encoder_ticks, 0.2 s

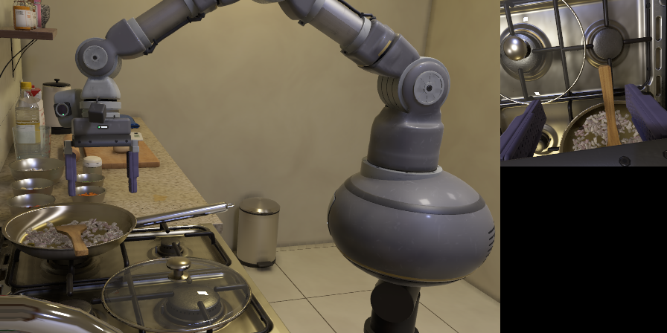R joints -39 54 0 72 12 56 73, 478 409 212, -12 12 -99, 66 75 1, 94. Torso joints 297. Camera -120 1084 493, 41 -88 -25, -90 -43 6
1606,2660,2047,2867,2183,2687,2881,94,297

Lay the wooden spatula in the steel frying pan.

1606,2607,2047,2928,2183,2686,2879,94,297
